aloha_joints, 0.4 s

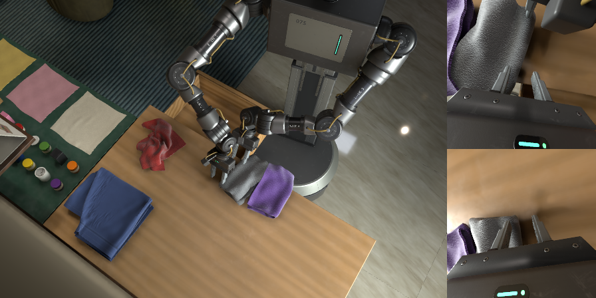R joints 74 27 -118 90 -42 -34 -18, 558 -212 847, 39 1 -92, -24 -96 -11, 44. L joints 39 -14 -86 68 -31 -78 103, 440 -165 841, 54 -4 -84, -23 -97 -10, 44. Torso joints 877. Base. Camera 1184 118 2482, -41 -20 -89, -38 92 -3
[0.689, -0.245, -1.505, 1.187, -0.545, -1.367, 1.803, 0.40, 1.288, 0.465, -2.062, 1.572, -0.728, -0.595, -0.306, 0.40, 0.877, 0.000, 0.000, 0.000]

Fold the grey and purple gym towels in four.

[0.663, -0.219, -1.422, 1.295, -0.588, -1.416, 1.789, 0.52, 1.350, 0.448, -2.064, 1.645, -0.886, -0.631, -0.181, 0.51, 0.878, 0.000, 0.000, 0.000]
